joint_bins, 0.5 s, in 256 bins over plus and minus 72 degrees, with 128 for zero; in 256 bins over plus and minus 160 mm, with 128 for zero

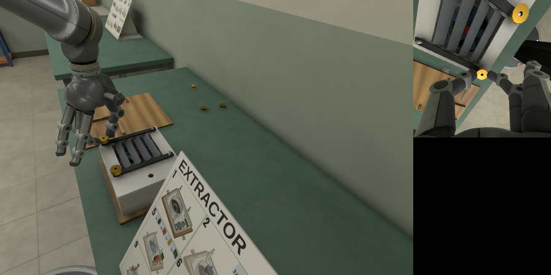R joints -88 57 -82 132 45 76 101, 408 141 117, -4 -2 -100, -92 -38 4, 21, tips 0 -23 175, 30 102 174, 0 21 178, -30 100 175. Torso joints 824. Base. Camera 344 -406 511, 48 62 -63, 81 -58 5

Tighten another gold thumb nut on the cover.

129 112 137 129 122 107 78 48 128 115 131 128 124 132 128 147 133 128 128 128 128 128 128 128
